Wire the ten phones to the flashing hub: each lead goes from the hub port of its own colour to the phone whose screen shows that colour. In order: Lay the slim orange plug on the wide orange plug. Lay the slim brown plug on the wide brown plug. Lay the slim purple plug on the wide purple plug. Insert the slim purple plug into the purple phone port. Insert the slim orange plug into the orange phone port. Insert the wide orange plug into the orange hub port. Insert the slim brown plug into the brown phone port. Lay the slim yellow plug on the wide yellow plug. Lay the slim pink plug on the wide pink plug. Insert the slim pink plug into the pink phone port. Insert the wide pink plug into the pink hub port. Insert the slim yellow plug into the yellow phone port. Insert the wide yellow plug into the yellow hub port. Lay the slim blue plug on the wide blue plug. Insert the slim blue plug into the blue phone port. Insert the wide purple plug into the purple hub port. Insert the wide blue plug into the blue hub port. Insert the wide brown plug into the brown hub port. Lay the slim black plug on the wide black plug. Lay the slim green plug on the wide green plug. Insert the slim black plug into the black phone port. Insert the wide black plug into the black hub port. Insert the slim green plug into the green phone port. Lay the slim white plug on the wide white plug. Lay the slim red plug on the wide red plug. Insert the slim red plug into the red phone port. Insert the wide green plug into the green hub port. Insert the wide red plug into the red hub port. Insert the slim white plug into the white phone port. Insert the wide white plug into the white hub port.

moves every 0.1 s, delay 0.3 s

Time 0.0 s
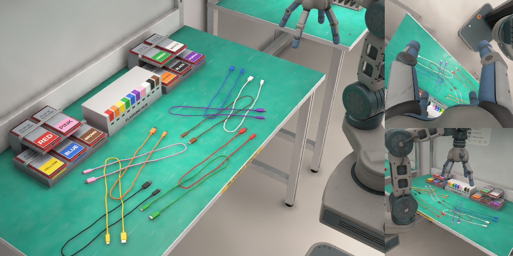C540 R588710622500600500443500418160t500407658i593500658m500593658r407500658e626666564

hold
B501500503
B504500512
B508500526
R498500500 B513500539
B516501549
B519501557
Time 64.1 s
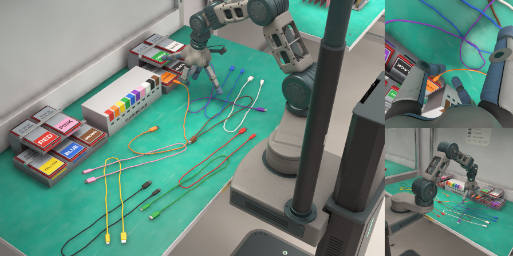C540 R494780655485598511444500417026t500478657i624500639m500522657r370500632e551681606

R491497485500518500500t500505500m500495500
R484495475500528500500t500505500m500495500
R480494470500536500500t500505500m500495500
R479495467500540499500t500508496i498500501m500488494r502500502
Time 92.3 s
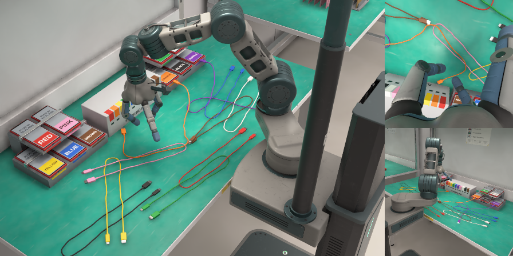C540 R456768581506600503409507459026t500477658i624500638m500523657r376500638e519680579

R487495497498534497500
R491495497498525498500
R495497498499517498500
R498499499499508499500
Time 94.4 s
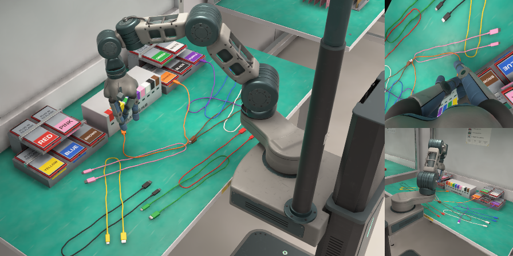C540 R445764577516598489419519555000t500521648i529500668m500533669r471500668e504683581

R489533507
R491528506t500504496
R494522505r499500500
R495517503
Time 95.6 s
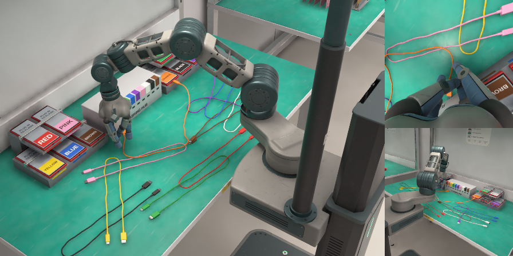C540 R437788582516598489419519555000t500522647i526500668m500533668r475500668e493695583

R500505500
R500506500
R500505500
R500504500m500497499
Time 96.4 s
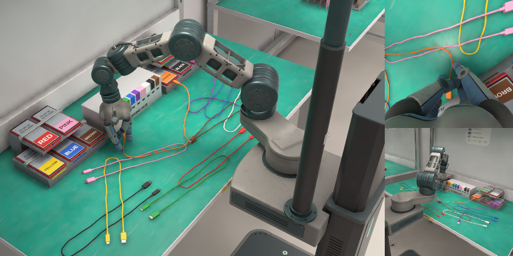C540 R437791582516598489419519555000t500523646i526500668m500534667r474500668e492696583

R519500495e516492500
R519500496m500496500e516494501
R520500498t500504496m500495500
R521500501t500504497m500492500
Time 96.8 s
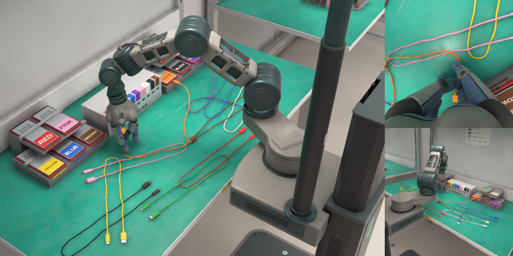C540 R443791580516598490419519555000t500523646i526500668m500534667r474500668e496693583

R520501504t500504497m500491499
R521501507t500505497m500489499
R521501507m500488499
R521501507t500504497m500485498
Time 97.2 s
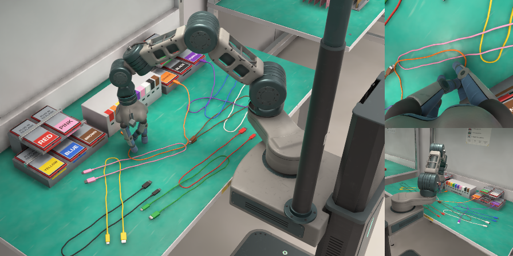C540 R452791580515598490419518555000t500524645i526500668m500536669r474500668e503690583

R521502508t500503498m500485498
R522502508m500483498
R522502508t500504497m500482497
R522502509t500507494m500479496
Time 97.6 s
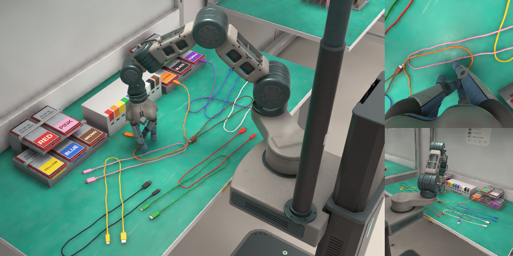C540 R459791582514598490418518555000t500524646i526500668m500537669r474500668e509686585

R521502511m500474495
R519502513m500474495
R517502514t500505496m500473494
R517502516t500508494m500471493
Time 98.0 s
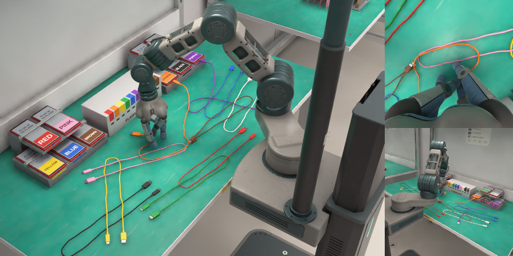C540 R466791585514598490418517555000t500524646i526500668m500536669r474500668e515684586

R517501517t500508494m500471493
R516501517t500505496m500471493
R515501516m500470492
R515501516t500508494m500469492
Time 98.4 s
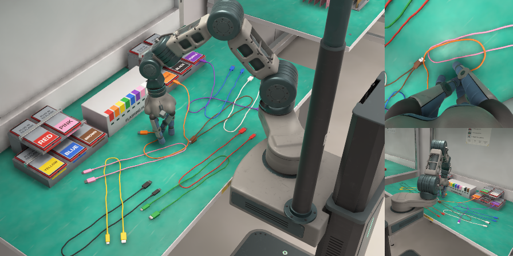C540 R474791591514598489418518554000t500522648i526500668m500533669r474500668e519682589

R514499515
R508491511m500469491
R501481506m500472492
R498468502m500487497
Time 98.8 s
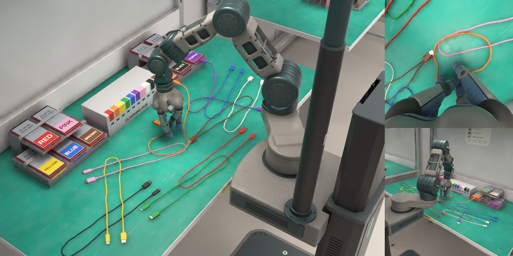C540 R480791597515598489418518555000t500521649i526500668m500532669r474500668e524681592

R498461500m500492498
R499463500t500507494m500493498
R500470500t500504496m500496499
R500480500m500496499
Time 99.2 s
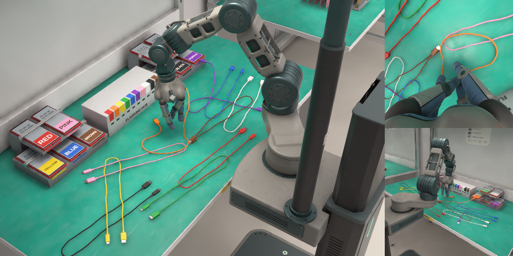C540 R481781600515598490419518555000t500522648i526500668m500533669r474500668e528678592

R500489500t500506494
R500495500t500508492m500495499
R500498500t500505495
hold
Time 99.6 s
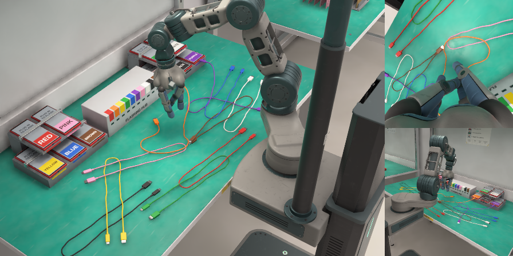C540 R481770600515598490419519555000t500524646i526500668m500536669r474500668e533674590

Rm500495499
Rm500494498
Rt500504496m500495499
Rm500495499
Rt500503497m500495499
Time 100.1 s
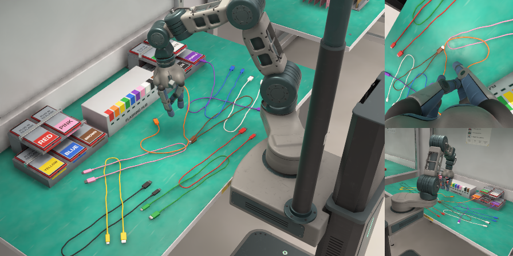C540 R481769600516598490419519555000t500525645i526500668m500536669r474500668e534674590

R499500501m500495499
R493504505e495508505
R487509509t500503497m500496499e487510507
R481513513
R476515516
R476517517m500496499
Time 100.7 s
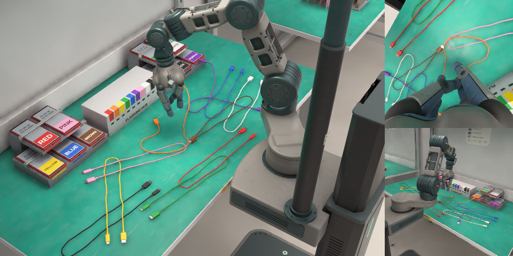C540 R480769600516598490419519555000t500525644i526500668m500535668r474500668e533675591

R478518516
R481521513t500502498
R485524510
R490521507
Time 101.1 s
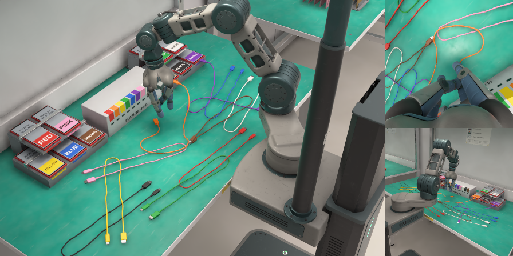C540 R471776607516598489419520555000t500525644i526500668m500535667r474500668e522681595

R494516504m500497499
R497511502
R499507501
hold
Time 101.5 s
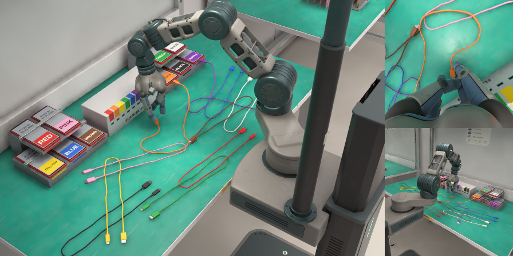C540 R464784611516598489419520555000t500525644i526500668m500535667r474500668e514688598

hold
hold
R500502500
R500505500
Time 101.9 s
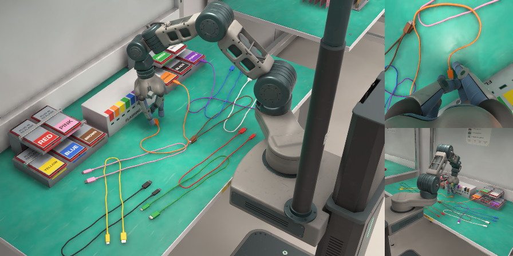C540 R463788612516598489419519555000t500525644i526500668m500535667r474500668e512689598

R500506500
R500506500t500501498
R500504500
R501503500
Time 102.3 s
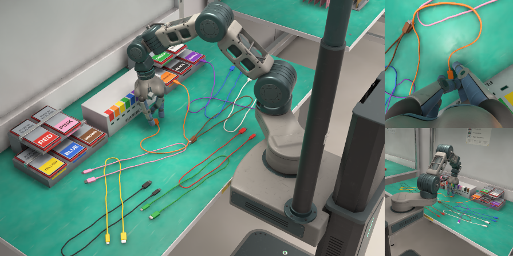C540 R463790612516598489419519555000t500525644i526500668m500535667r474500668e512689598

R506501499
R511500497
R514499496
R514500496t500502498
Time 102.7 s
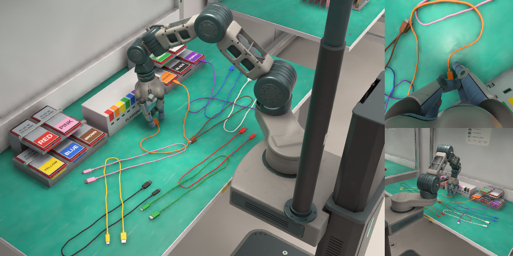C540 R463792612516598489419519555000t500524643i526500668m500535667r474500668e511690598

R514500496
R514500496
R514499496m500496499
R513498497
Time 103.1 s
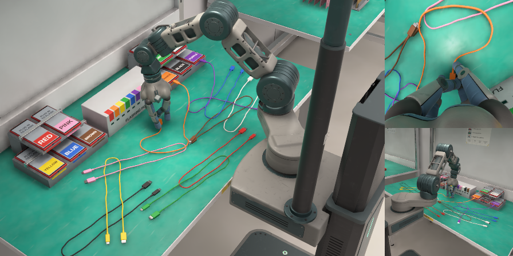C540 R469791611516598490419519555000t500524643i526500668m500535667r474500668e515688598

R507491498m500497499
R501483500
R498472500m500498500e510493497
R499466500e513493497
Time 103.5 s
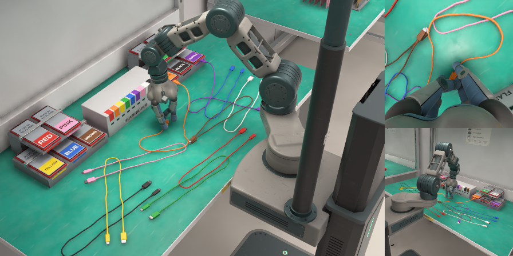C540 R475791609516598490419519555000t500524643i526500668m500534666r474500668e520685597

R501470500e511492497
R500480500
R499489500
R500493501
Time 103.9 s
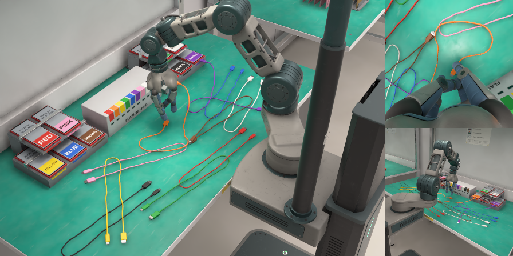C540 R474779609515598490419518555000t500524643i526500668m500535666r474500668e524682596

hold
hold
hold
hold
